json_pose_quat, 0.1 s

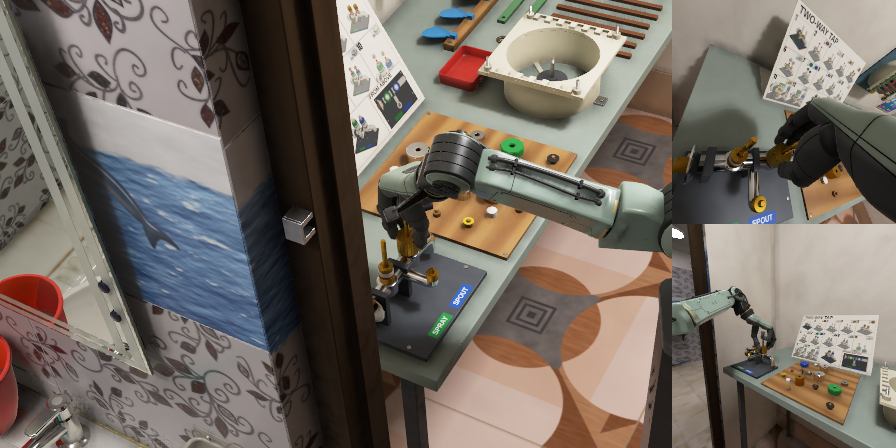R 182 489 103, 0 0 -100, 82 57 0, 24, tips 7 35 147, 32 77 150, 9 79 150, -13 52 68. Camera -1084 283 1347, 71 18 -68, 15 -98 -10
{"arm": {"position": [0.182, 0.489, 0.103], "rotation": [0.002, -0.462, -0.887, -0.001], "gripper": 0.024, "thumb": [0.007, 0.035, 0.147], "index": [0.032, 0.077, 0.150], "middle": [0.009, 0.079, 0.150], "ring": [-0.013, 0.052, 0.068]}}

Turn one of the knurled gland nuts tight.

{"arm": {"position": [0.183, 0.487, 0.103], "rotation": [0.001, -0.469, -0.883, 0.001], "thumb": [0.008, 0.035, 0.147], "middle": [0.010, 0.079, 0.149], "ring": [-0.013, 0.051, 0.068]}}
